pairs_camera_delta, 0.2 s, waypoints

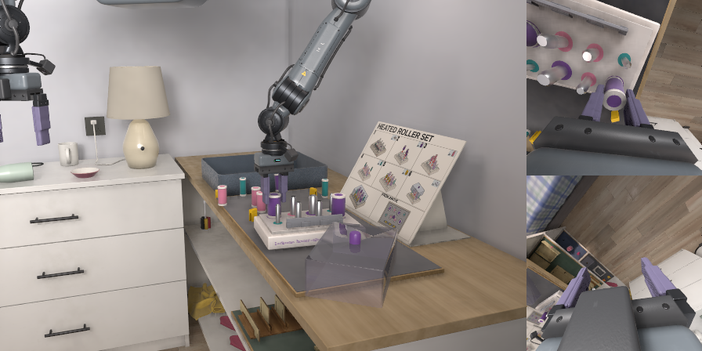R -473 -73 967, 1 97 24, -98 -4 21, 94. L 29 60 1335, 1 97 24, -95 9 -30, 37. Base. Camera 484, -1 -97 -24

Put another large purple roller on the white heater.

R: position x=+0 y=+0 z=+0 | L: position x=+0 y=+0 z=+0 rotation rx=-0.1 ry=+0.0 rz=-0.1 grip=+15
